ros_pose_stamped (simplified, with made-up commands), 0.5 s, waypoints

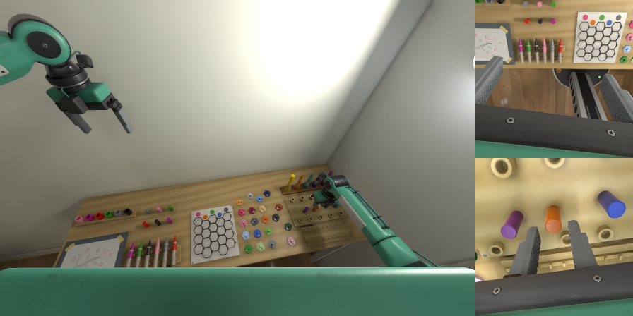R 517 -430 71, 0 0 -100, 17 -98 0, 32. L 502 366 599, 0 0 -100, 0 -100 0, 110. Base. Head 0 49. Camera 133 0 902, 65 0 -76, 0 -100 0
right_pose: {position: {x: 0.5165, y: -0.4296, z: 0.0714}, orientation: {x: -0.996, y: -0.087, z: 0.001, w: 0.002}}
right_gripper: {position: 0.0321}
left_pose: {position: {x: 0.5020, y: 0.3656, z: 0.5992}, orientation: {x: 1.000, y: 0.000, z: -0.001, w: 0.001}}
left_gripper: {position: 0.1100}
base: {forward: 0.0000, left: 0.0000, turn_left: 0.000}
head: {pan: -0.002, tilt: 0.861}

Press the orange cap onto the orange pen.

right_pose: {position: {x: 0.5168, y: -0.4281, z: 0.0488}, orientation: {x: -0.996, y: -0.087, z: 0.001, w: 0.001}}
left_pose: {position: {x: 0.5019, y: 0.3656, z: 0.5992}, orientation: {x: 1.000, y: 0.000, z: -0.001, w: 0.001}}
base: {forward: 0.0000, left: -0.0001, turn_left: 0.000}
